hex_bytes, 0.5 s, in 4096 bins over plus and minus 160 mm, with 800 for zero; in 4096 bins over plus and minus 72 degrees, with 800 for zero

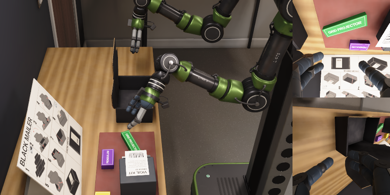R -44 914 1508, -13 78 -62, 12 -61 -79, 30, tips 0 -24 146, 12 23 147, -12 23 147. L -42 917 1040, -55 84 -1, -1 -2 -100, 68, tips 0 43 145, 12 -42 146, -12 -42 146. Base. Camera 1974, 1 62 78, 100 -1 0

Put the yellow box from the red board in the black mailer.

800800800800800800C328008008008008008008008008006CBEB59E480390F7E1743800800800800800800800800800800800800
